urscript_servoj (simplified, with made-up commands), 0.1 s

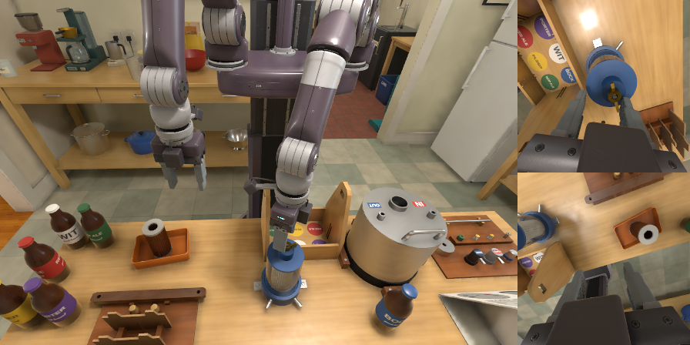R joints 14 32 25 100 0 23 -6, 427 -277 314, 0 0 -100, -14 -99 0, 58. L joints -28 62 26 55 -1 33 89, 513 -53 210, 7 -3 -100, 87 -49 7, 52. Torso joints 938. Base. Camera 851 -145 695, -76 6 -64, 6 100 2
right: servoj([0.2358, 0.5521, 0.4397, 1.7449, 0.0083, 0.4033, -0.1078])
right: rq_move(97)
left: servoj([-0.4955, 1.0830, 0.4467, 0.9528, -0.0155, 0.5834, 1.5612])
left: rq_move(114)
set_torso([0.938])
set_base([0.000, 0.000, 0.0000])

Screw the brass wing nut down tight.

right: servoj([0.2332, 0.5559, 0.4379, 1.7402, 0.0074, 0.4074, -0.1043])
left: servoj([-0.5045, 1.1294, 0.4117, 0.9084, -0.0031, 0.6353, 1.7093])
set_base([0.000, 0.000, -0.0002])
